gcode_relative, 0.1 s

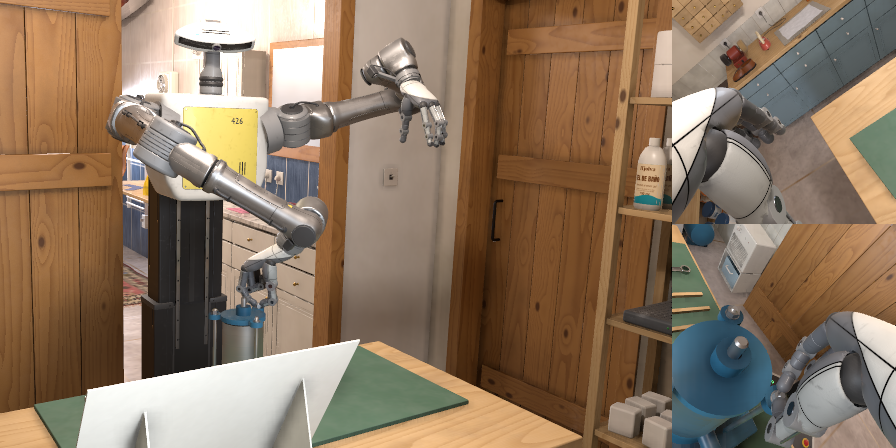R 522 -89 184, 0 1 -100, -83 -56 0, 0, tips 18 40 122, 21 62 124, 7 49 68, -11 47 60. L 521 341 553, 0 0 -100, -100 0 0, 104, tips 9 10 133, 25 -112 135, 7 -113 135, -11 -113 131. Base. Camera 1878 -829 626, -81 56 -16, 56 83 4

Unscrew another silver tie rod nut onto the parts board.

T1 G91 G1 X-0.6 Y-0.1 Z-1.0 A0.3 B-0.2 C11.0 S0.0
